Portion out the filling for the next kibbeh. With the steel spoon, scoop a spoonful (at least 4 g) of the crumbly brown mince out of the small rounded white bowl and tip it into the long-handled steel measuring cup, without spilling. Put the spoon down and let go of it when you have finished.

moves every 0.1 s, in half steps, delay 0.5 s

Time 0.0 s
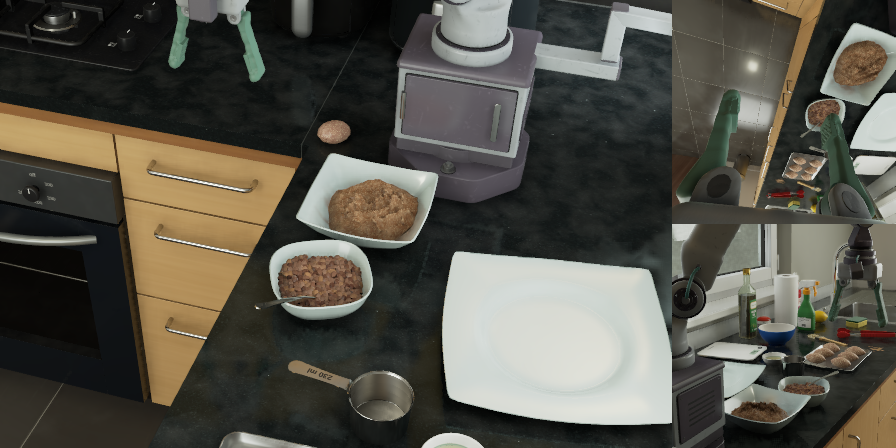C540 R464683546500600500596500472100

hold
R503502495500496500500
R506504485501488502500
R511506471500476503500
R518510458500468503500
R522514450501464504500
R522516447501462504500
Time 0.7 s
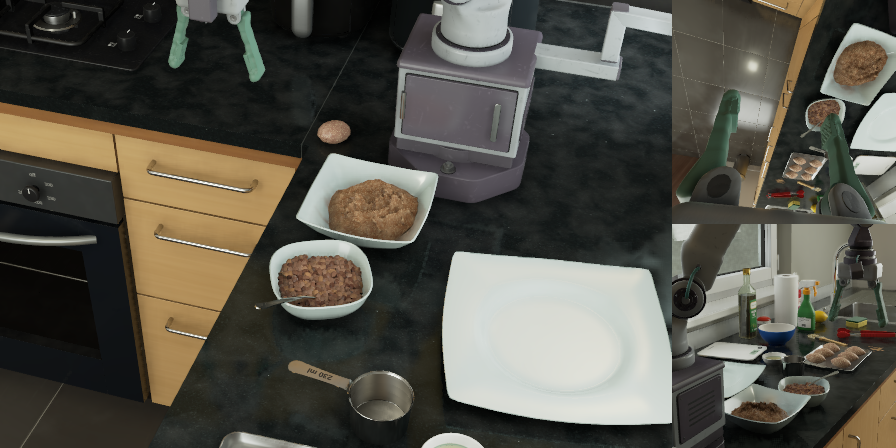C540 R464683545500600500596500473100

R521516446501462504500
R520518448501464504500
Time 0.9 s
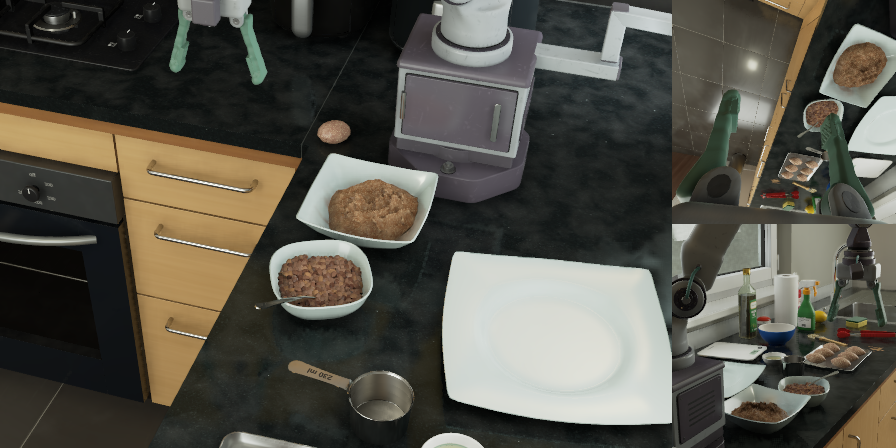C540 R465683542499600500598501481100

R519520450498464504500
R519520452498462504460
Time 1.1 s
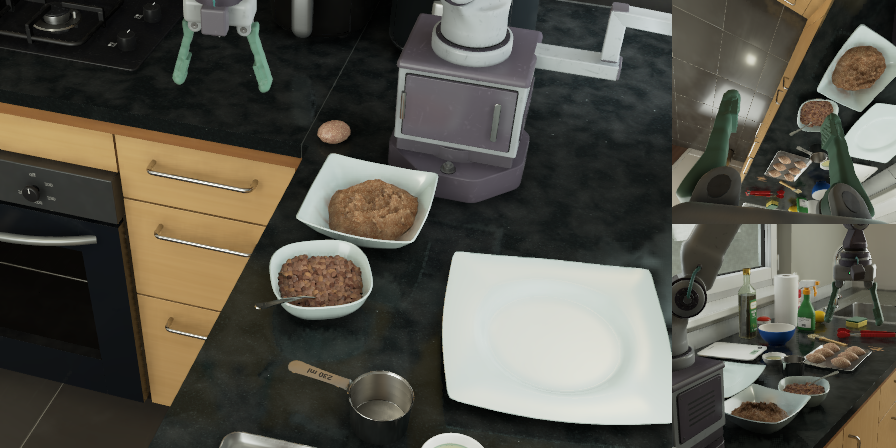C540 R468685537497600500600503495100

R519520452501462504460
R517520454501464504460
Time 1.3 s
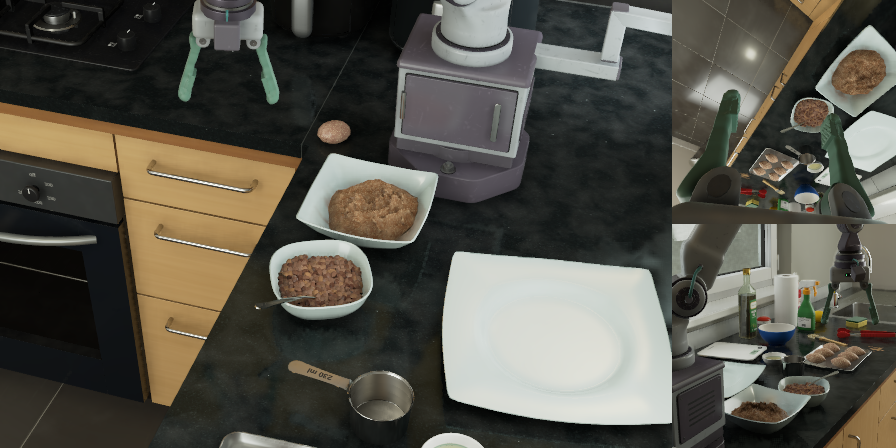C540 R470687531495600500599505509100

R517520456501464504460
R515522458500462503469
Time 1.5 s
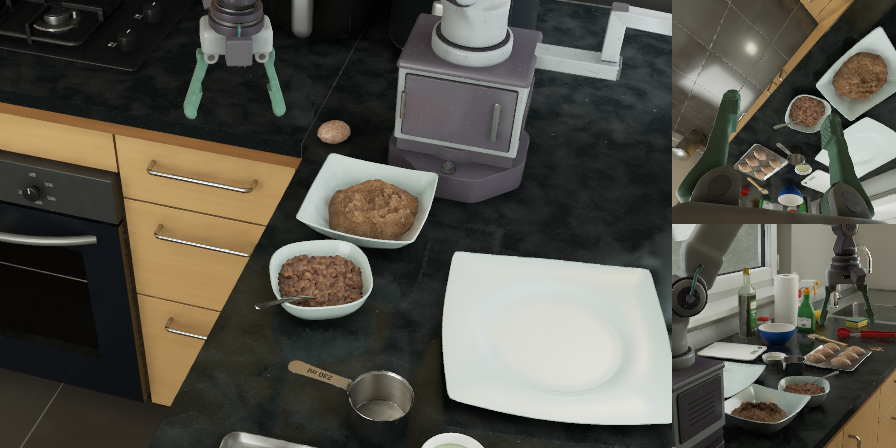C540 R472689525494600499597506523100

R513522459498462504500
R513524462499462506500
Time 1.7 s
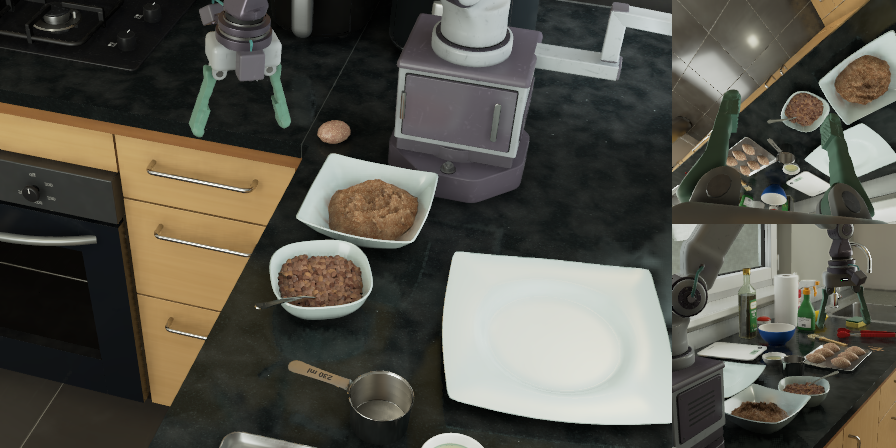C540 R474691520492600499593508537086

R512524463501462504500
R510526464501464504500
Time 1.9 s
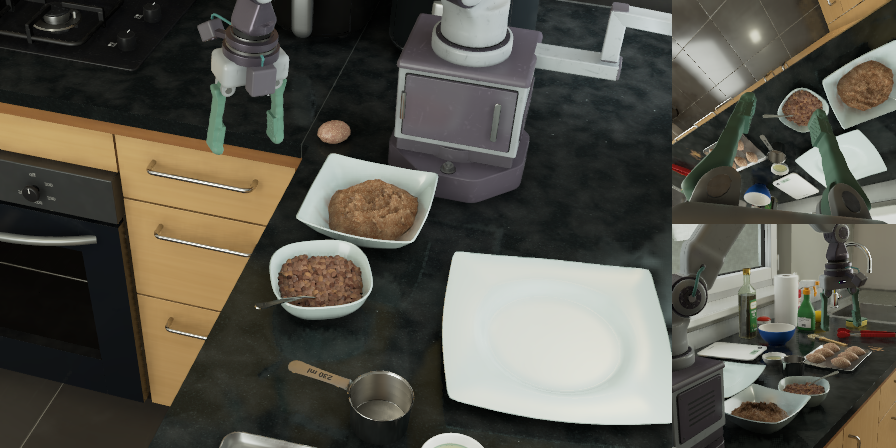C540 R476694515491600498586509550048

R510526467500464503500
R509528470500464503500
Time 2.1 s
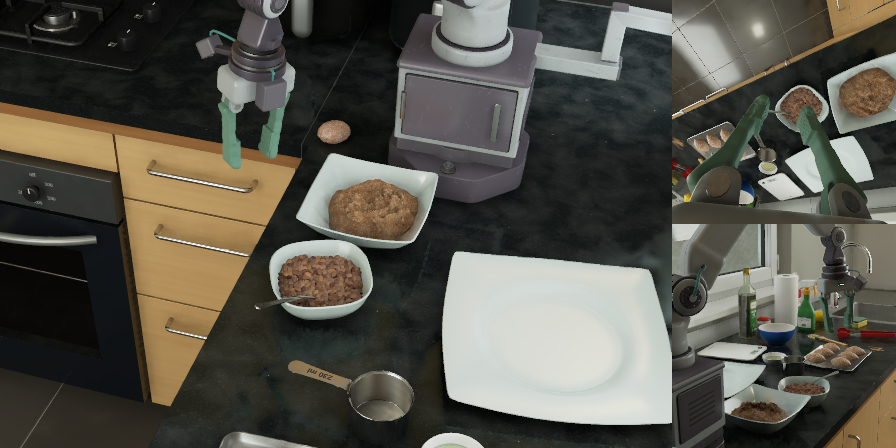C540 R477696510490599496578510562036

R509528470499462506500
R508528471499462506500
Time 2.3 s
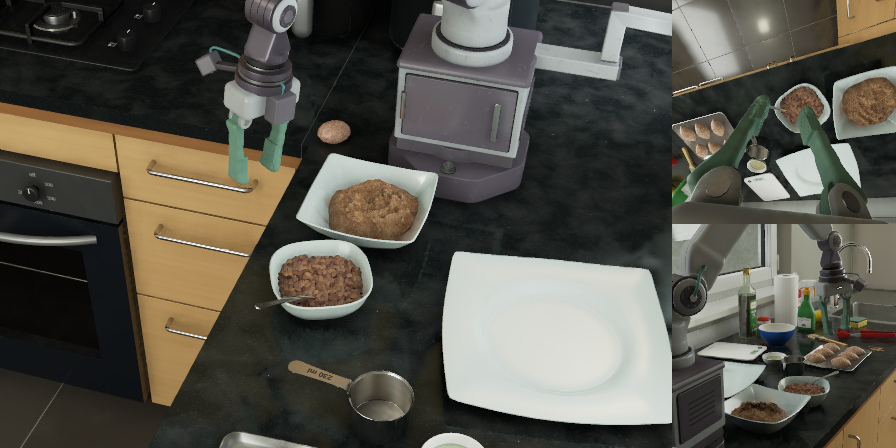C540 R479699506488599496568511573036

R507530474501462504500
R506530475501464504500
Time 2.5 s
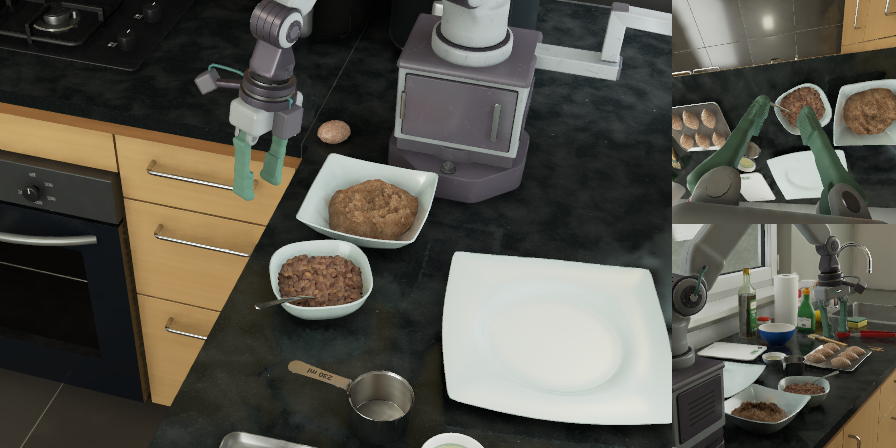C540 R480702502488599494557512581036

R504530476500464503500
R503532478500462503500
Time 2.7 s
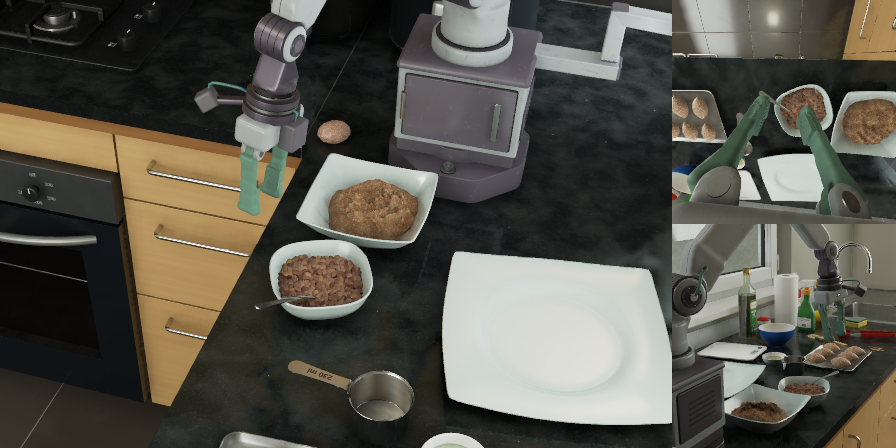C540 R481705499487599492544513589036

R502532480501462504500
R504534482499464506500
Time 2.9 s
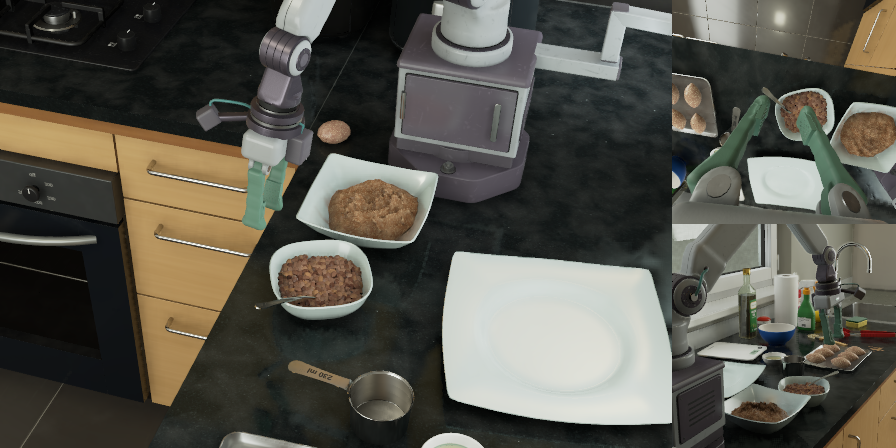C540 R481708496486599491531513594036

R502534483499464506500
R500534484501462504500
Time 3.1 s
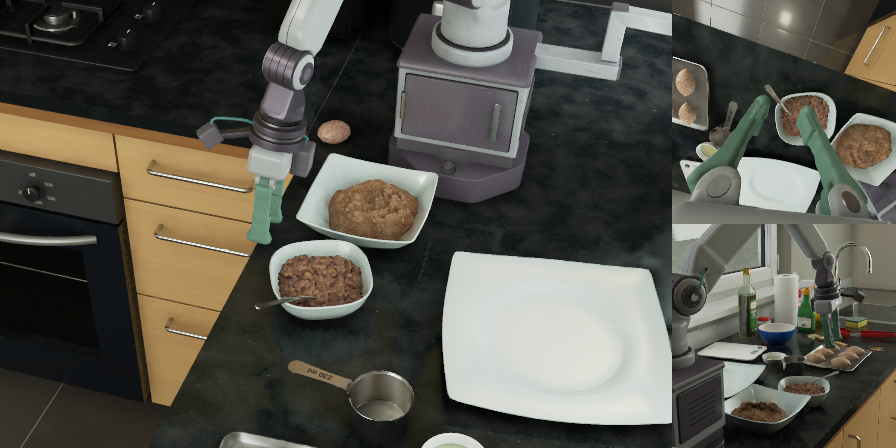C540 R482712493487599489517513598036

R499532488501462504500
R498532491501462504500
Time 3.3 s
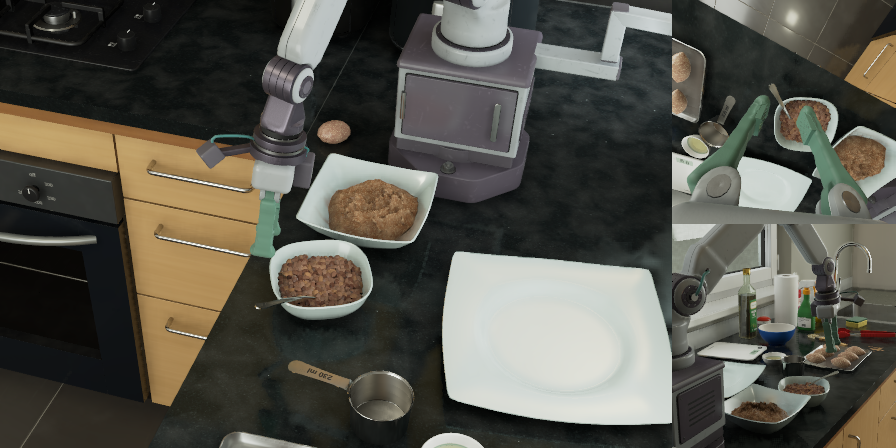C540 R482715491487598488502513599036

R498526491500464503500
R498520494500464503500
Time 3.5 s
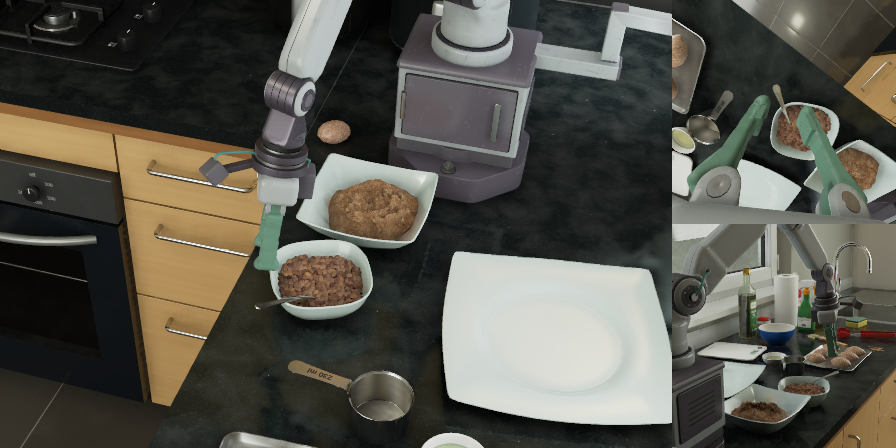C540 R482719489486598486488513598036

R499514498501468504500
R499506498501474504500
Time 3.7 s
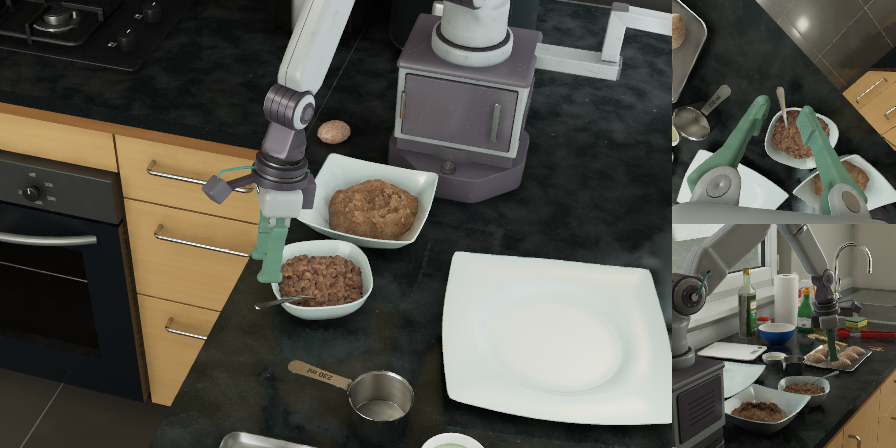C540 R482723488487598484473512596036

R502502499500484503500
hold
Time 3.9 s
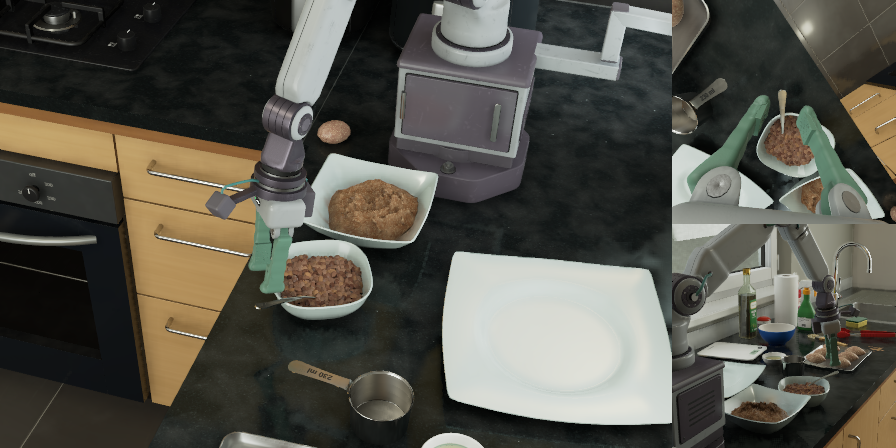C540 R482726487488598483460511591036

R500500500
hold
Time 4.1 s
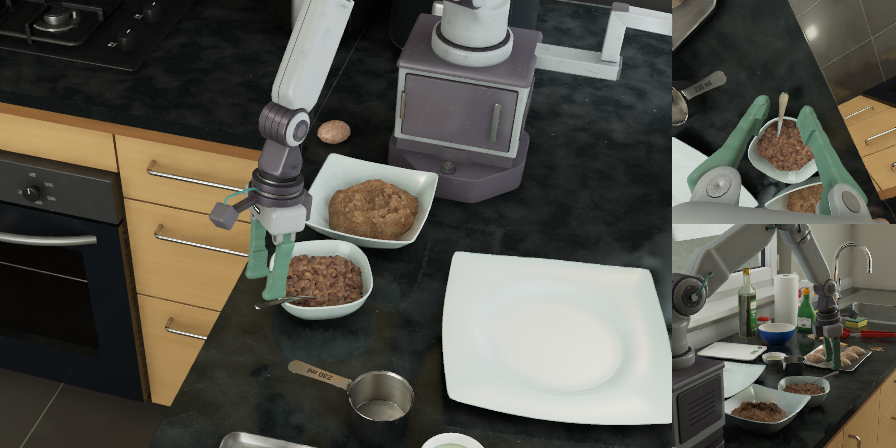C540 R482728486489598482449510585036

hold
R499508498
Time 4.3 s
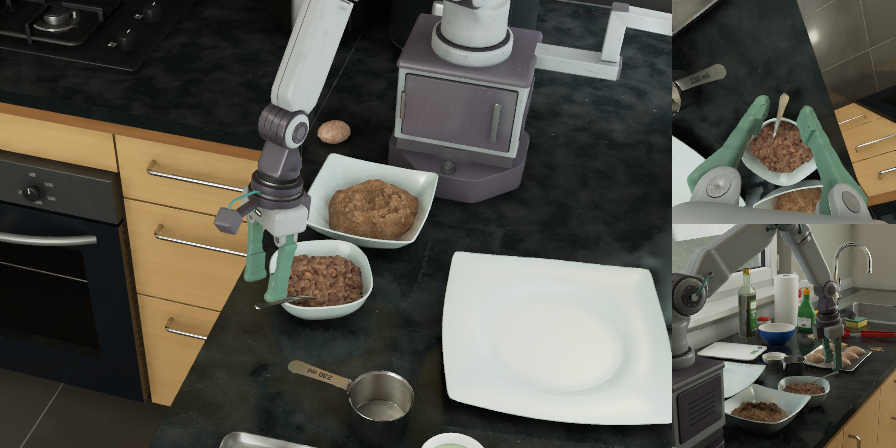C540 R482728486489598481443509582036

R498522497500500497500
R499532496
R498536494
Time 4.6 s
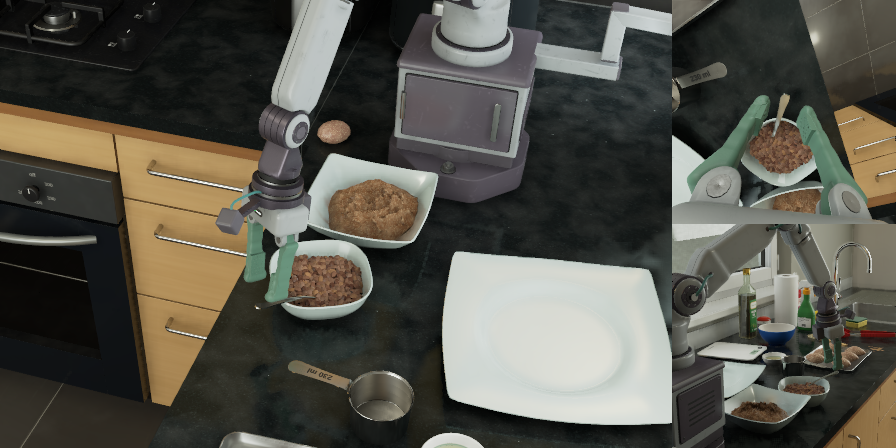C540 R482728486489597481443510581036

R498528494
R498516497
R499508498
